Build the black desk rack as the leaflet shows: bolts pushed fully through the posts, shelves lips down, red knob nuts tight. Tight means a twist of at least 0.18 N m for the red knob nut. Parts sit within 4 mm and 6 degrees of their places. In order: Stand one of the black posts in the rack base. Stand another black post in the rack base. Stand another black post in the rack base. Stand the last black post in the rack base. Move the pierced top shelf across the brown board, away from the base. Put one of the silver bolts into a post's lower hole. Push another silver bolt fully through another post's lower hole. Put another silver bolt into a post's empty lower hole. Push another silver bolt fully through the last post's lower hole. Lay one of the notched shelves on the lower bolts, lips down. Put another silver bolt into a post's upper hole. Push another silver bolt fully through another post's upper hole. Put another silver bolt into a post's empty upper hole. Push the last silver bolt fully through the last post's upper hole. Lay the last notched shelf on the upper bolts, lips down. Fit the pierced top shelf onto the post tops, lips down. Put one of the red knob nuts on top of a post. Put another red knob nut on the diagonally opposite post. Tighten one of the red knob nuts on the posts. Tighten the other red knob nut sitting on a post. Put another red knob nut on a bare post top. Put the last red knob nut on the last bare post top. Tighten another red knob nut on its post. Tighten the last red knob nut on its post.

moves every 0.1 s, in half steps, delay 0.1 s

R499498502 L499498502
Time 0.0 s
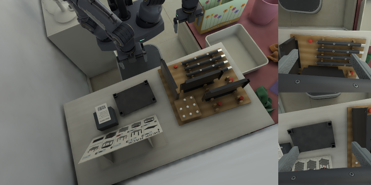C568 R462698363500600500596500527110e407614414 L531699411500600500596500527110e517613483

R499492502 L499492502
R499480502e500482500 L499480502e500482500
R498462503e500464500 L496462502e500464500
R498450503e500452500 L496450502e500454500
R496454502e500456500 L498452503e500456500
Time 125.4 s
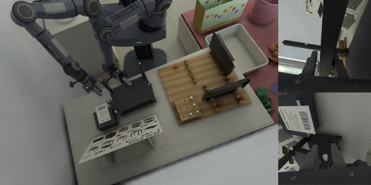C568 R401742343541585466478545586027e346634403 L448746353571490430504599490030e425676405

R456424563536542477500e478452590 L458482547500496506500
R458422564537544475500e488450593 L478456532497494514500e487448536
R457420565537544475500 L503422514496492524500e499404525
R461424562534542476500 L523400502496490530500
R467436552528534480500 L538394488495490537500
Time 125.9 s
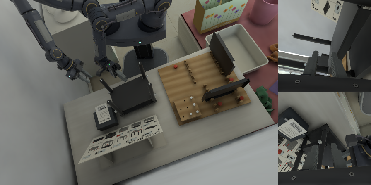C568 R389722359548584476521516597027e342621426 L441735361575498434493599488026e422667413

R475452540522526485500 L546396485495488538500
R487472525512516490500 L554400481494486540500
L563406478493486542500
R501498503 L575416476493486544500
L583424477491484548500
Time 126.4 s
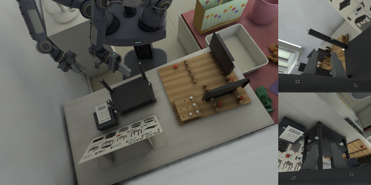C568 R384714366553582478538500593027e345614437 L454709356578523441459589481026e439631410

L593440478489484549500
L601454479487482548500
L611472480485480548500
L612492483484480545500
L614514484482478545500
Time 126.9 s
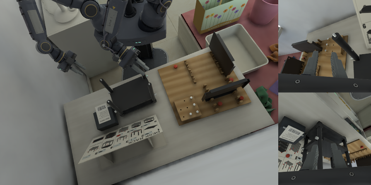C568 R384714366553582478537500593027e345614437 L480697350570550449430562464026e471608412

L610532484481478540500
L602552483482480534500
L593566484483480530500
L584578483484480526500
L578586483483480524500
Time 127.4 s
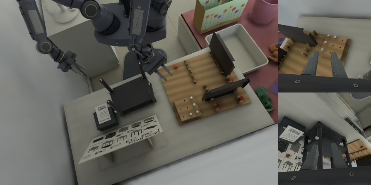C568 R384714366553582478537500593027e345614437 L507710345561564453424529442026e490605409

L572594483483480519500
L564596482484478515500
L557600482483478513500
L555604482483476511500
L546598485484476509500
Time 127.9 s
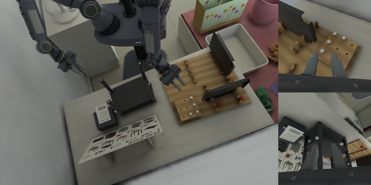C568 R384714366553582478537500593027e345614437 L524735340560566455434509425026e490619390

L536582488485478507500
L519546494490488503500
hold
R501498503
hold
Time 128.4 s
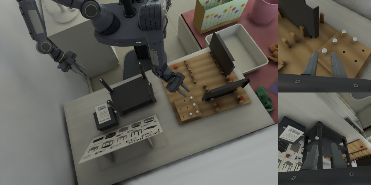C568 R384714366553582478537500593027e345614437 L530749337563564457444500417026e491635377

hold
L502500501
hold
R503498503
L501498503
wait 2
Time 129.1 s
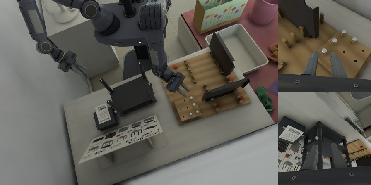C568 R384714366553582479537500593027e345614437 L530749337563564457443500418026e491635377

hold
L510510495
L522522487
L529530483
L529530483
L524522487
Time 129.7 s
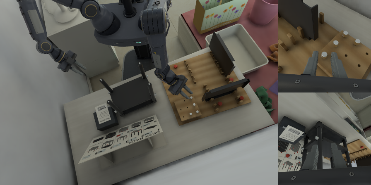C568 R384714366553582478537500593027e345614437 L534754334563564457444500417026e492639375

L515514493
hold
L503502499
hold
L501500503499500502474
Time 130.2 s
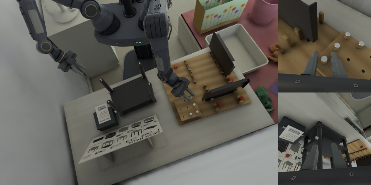C568 R384714366553582478537500593027e345614437 L537757332563564457443500418026e494642372

L501498503
hold
hold
hold
hold
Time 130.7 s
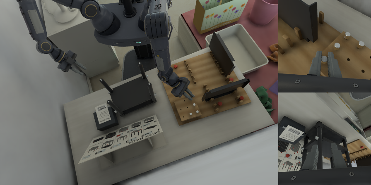C568 R384714366553582478537500593027e345614437 L537757332563565457443500418012e495642373

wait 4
L499500502
hold
hold
R511496500510512497496 L499482502
R523494500520524492500 L499464502500500500500
R535490502528536487500 L499442502
R540490502531544484500 L494432504502502501500
R544488501536548481500 L483418507507506505500
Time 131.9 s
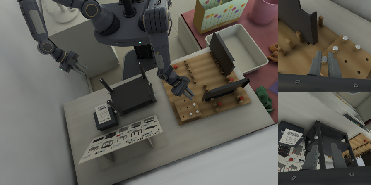C568 R388713366554582480550488586026e347613436 L536751332563564457443500418012e495637376

R547488500539550480500 L471416511511512506500
R547488500539550480500 L452418515514518507500
R547488500538550482500 L438422520517522511500
R547488498540550483500 L423422526519526513500
R547488498540548483500 L417428530519528513500
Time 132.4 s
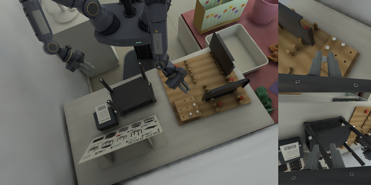C568 R400710365559579483575453546023e351612432 L526730335554572457434504425012e496616393

R546488497541548481500 L412432532517530512500
R547488498543550481500 L407430535516532514500
R547488498542548483500 L405432534518532515500
R547486498543548481500 L399432534517536517500
R546486497543548481500 L393436525517538519500
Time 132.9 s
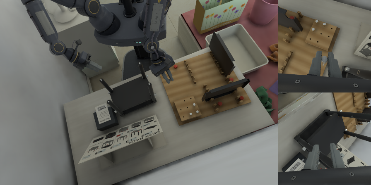C568 R412708364564575485575434491023e354611428 L503711343532584457416505447012e506602415

R546486497543546481500 L391442519519540519500
R546488495545546482500 L387450513520540520500
R544488495544544484500 L390458510520540520500
R544486495544544484500 L403468510519536519500
R546486495545544482500 L426478510515528516500
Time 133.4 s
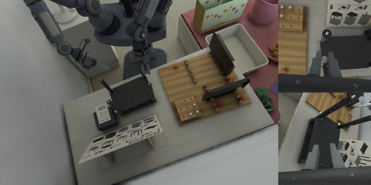C568 R424705363570570485548439437023e358610423 L475697348503594466402495479012e513601422

R546486495547546483500 L459488507509516510500
R546486495547544483500 L486496503505506504500
R546484495547544483500
R546486495548544483500
R546486495548542483500
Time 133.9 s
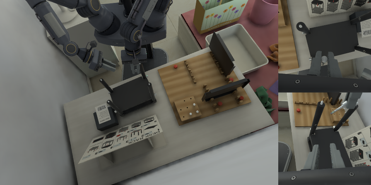C568 R436701361574565485509468406023e363610419 L464694349491596474401489492012e513602419

R546486495548542483500
R544486495548542483500
R544486495548542483500
R543486494547542483500
R541486493544538484500
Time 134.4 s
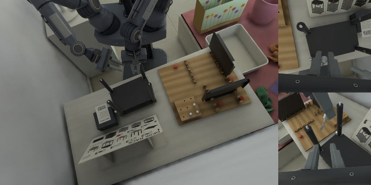C568 R448698359578561484470513406023e369609415 L464694349491596474401489492012e513602419

R536488496539534486500
R527492497531526490500
R515494501517514495500
R506496502505504498500
R501498503500500500500
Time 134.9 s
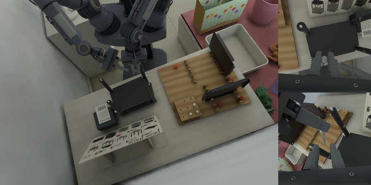C568 R456696357579558481450544425023e373609413 L465694349491596474401489492012e513602419

hold
hold
R511504498498500499500
R526510492494500498500
R534514489494500498500
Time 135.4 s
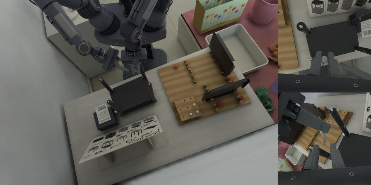C568 R457696357579558481450544425023e373609412 L465694349491596474401489492012e513602419

R536514488494500498500
R529510489
R519506494
R509502499498502499500
hold
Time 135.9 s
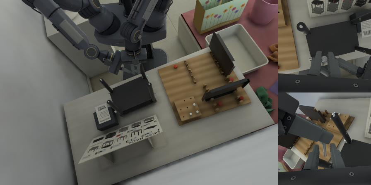C568 R464699354580556479451542423023e375613405 L465694349491596474401489492012e513602419

hold
R499500502500500500478
hold
hold
hold
R501498503
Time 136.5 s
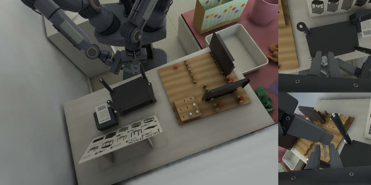C568 R465700354580556479451542424010e375613405 L465694349491596474401489492012e513602419

hold
hold
hold
L499500502500500500514
hold
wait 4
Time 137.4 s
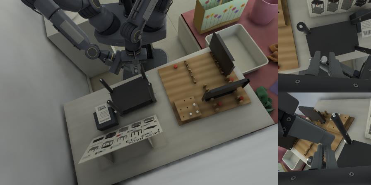C568 R465700354580556479451542424005e375613405 L465694349491596474401489492024e513602419

L501490496
L505474487500498500500
R496498501 L518464474502492501500
R490496499503504499500 L534464465503482503500
R477492492508514496500 L555478458507470505500
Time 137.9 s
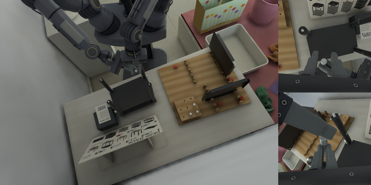C568 R465699354580556479451542424005e375613405 L466690346492596474401489490026e514602419

R459484485515524493500 L579498456509458505500
R437478475521536488500 L595524460511454504500
R422476468524544485500 L599544465512456502500
R412478460528550482500 L599562472512458502500
R410482455528550480500 L596572475510460501500
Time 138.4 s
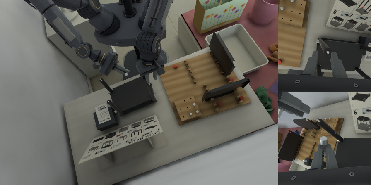C568 R452696348578554467438556445005e370610412 L486692335496598480411487456026e516605414

R407492445529550478500 L595580477510460501500
R412504439527548478500 L588584479510460501500
R414518431526548475500 L583588481510460501500e504542442
R420530427527548473500 L581588482510462501500
R426540422527548471500 L580592484508462501500
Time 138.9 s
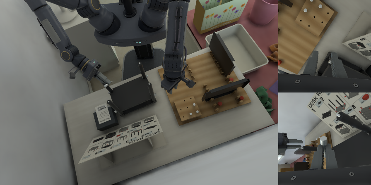C568 R429695333569550448437577490005e365611415 L510713328499599490433492426026e519613401

R440550419527546471500 L580592484508462501500
R459560418528546470500 L579594486508462501500
R483564422526542469500 L575592486506464500500
R503560433525536473500 L567582490504468501500
R517550447521528478500 L554566492504472501500
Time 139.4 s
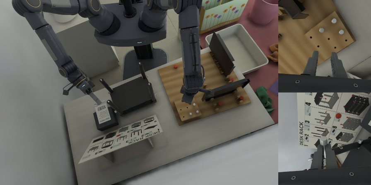C568 R416709312558548434464588533005e361623401 L530738324500600498462498408026e524629386

R520530467514518486500 L536542494502482501500
R511512487505508493500 L515518499500492500500
hold
hold
hold
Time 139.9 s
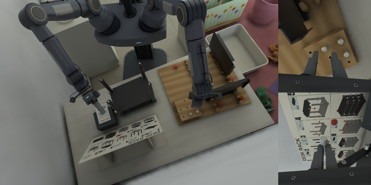C568 R419717304554549431480587546005e363630393 L539748322500600500475500403026e527638381

hold
hold
L497496501
hold
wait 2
L499516502
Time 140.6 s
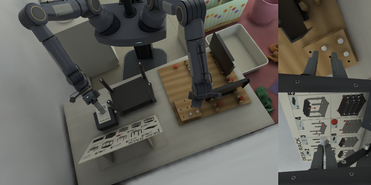C568 R419717304554549431480587546005e363630393 L538748322500600500475500403026e527638381

L501532503
L501544503
L501542503
L499534502
L499522502
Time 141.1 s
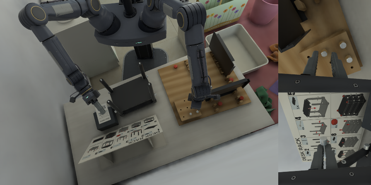C568 R419717304554549431480587546005e363630393 L539756322500600500475500403026e528643379

L499510502
hold
hold
L499498502501500498474
hold
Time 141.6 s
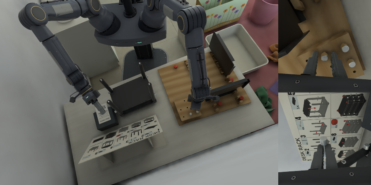C568 R419717304554549431480587546005e363630393 L539759322500600500475500403026e528645378

L499498502500500500500
hold
hold
hold
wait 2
L499482502
